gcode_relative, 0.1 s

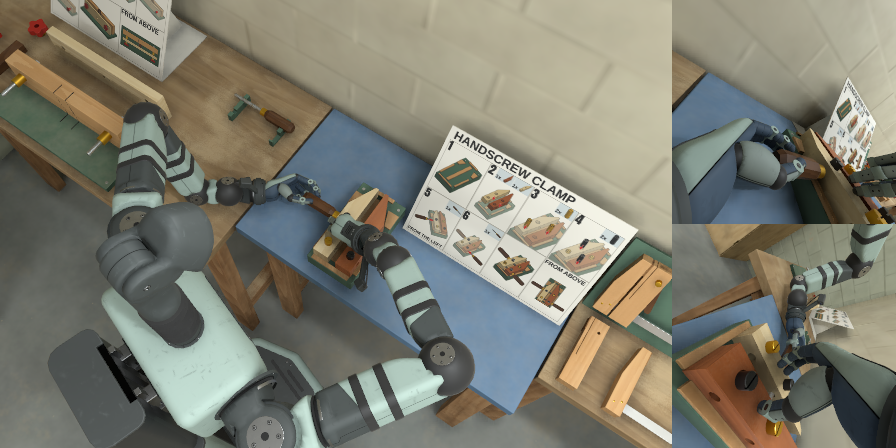R 447 67 940, 32 16 -93, -32 95 5, 47, tips 12 10 105, 20 69 105, 5 70 105, -8 34 55. L 444 203 911, 31 -95 0, -94 -31 13, 15, tips 21 -27 103, 20 -53 104, 5 -57 104, -8 -34 49. Base. Camera 96 -344 2215, 25 32 -91, 80 -61 0

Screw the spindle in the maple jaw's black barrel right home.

T1 G91 G1 X0.0 Y0.0 Z0.0 A0.0 B0.0 C0.0 S47.9
T2 G91 G1 X0.2 Y0.4 Z0.0 A0.0 B-0.2 C0.0 S21.1
